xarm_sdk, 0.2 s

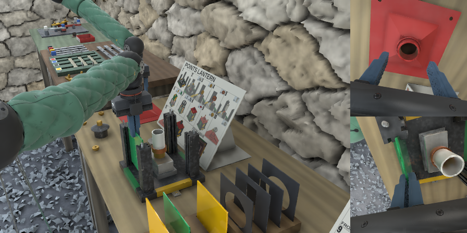R 532 -363 182, 0 0 -100, 100 -2 0, 3. L 726 122 113, 0 0 -100, 100 -1 0, 68. Camera 250 -1220 660, 40 81 -43, 89 -46 -4
right.set_servo_cartesian([532.3, -363.1, 182.4, 179.9, -0.2, 88.9])
right.set_gripper_position(24)
left.set_servo_cartesian([726.2, 121.6, 113.0, 179.8, -0.2, 89.4])
left.set_gripper_position(522)

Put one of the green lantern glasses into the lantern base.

right.set_servo_cartesian([532.3, -363.2, 171.3, 179.9, -0.2, 88.8])
right.set_gripper_position(4)
left.set_servo_cartesian([726.2, 121.7, 113.1, 179.8, -0.2, 89.5])
